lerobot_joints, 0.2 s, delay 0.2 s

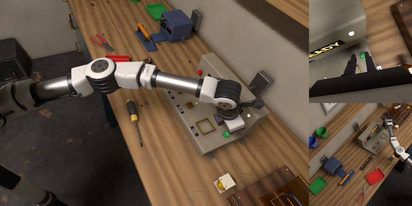R joints 48 101 90 43 98 76 143, 535 -723 92, 24 -37 -90, -82 -57 2, 26. Torso joints 593. Camera 94 -543 677, 59 15 -80, 34 -94 8
{"j1.pos": 47.6, "j2.pos": 100.5, "j3.pos": 89.8, "j4.pos": 42.8, "j5.pos": 97.5, "j6.pos": 76.4, "j7.pos": 143.2, "grip.pos": 23, "t1.pos": 593.4}

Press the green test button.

{"j1.pos": 48.9, "j2.pos": 99.9, "j3.pos": 90.1, "j4.pos": 41.1, "j5.pos": 97.9, "j6.pos": 75.6, "j7.pos": 143.5, "grip.pos": 23, "t1.pos": 593.4}
